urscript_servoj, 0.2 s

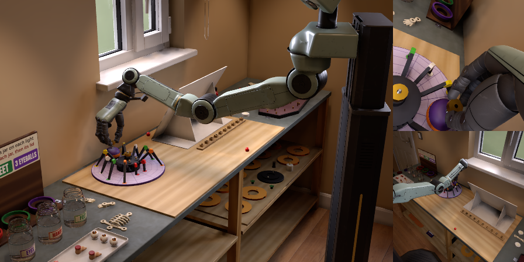R joints 22 60 48 34 -92 -60, 807 -162 110, -1 2 -100, 71 70 0, 17, tips 19 36 148, 31 71 150, 7 73 150, -14 51 67. Torso joints 479. Base. Camera 281 1857 979, 9 -92 -37, -100 -10 1
servoj([0.3844, 1.0535, 0.8433, 0.5966, -1.6120, -1.0447])
rq_move(217)
set_thumb([0.019, 0.036, 0.148])
set_index([0.031, 0.071, 0.150])
set_middle([0.007, 0.073, 0.150])
set_ring([-0.014, 0.051, 0.067])
set_torso([0.479])
set_base([0.000, 0.000, 0.0000])

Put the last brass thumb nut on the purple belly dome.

servoj([0.3863, 1.0456, 0.8603, 0.5979, -1.6206, -1.0409])
rq_move(250)
set_thumb([0.021, 0.050, 0.145])
set_index([0.029, 0.063, 0.147])
set_middle([0.008, 0.066, 0.147])
set_base([0.000, 0.000, 0.0002])
